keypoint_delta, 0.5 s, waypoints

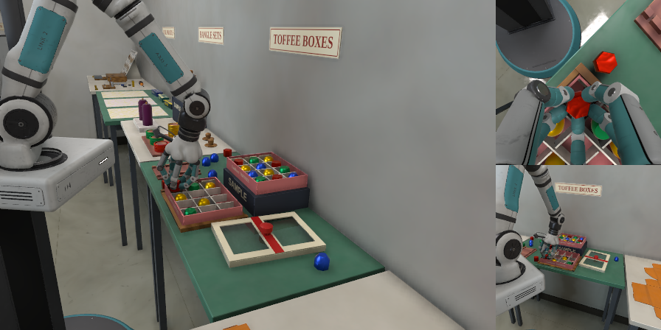R -201 422 991, -28 95 11, 93 24 27, 27, tips 0 -22 146, 20 -7 146, 12 17 146, -13 17 147, -21 -7 146. Base. Camera 473, 1 34 94, 100 -3 0

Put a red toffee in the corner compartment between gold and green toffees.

R502506499495499498503501501t500499500i501500500m500501500r500501500l499500500 B500500500
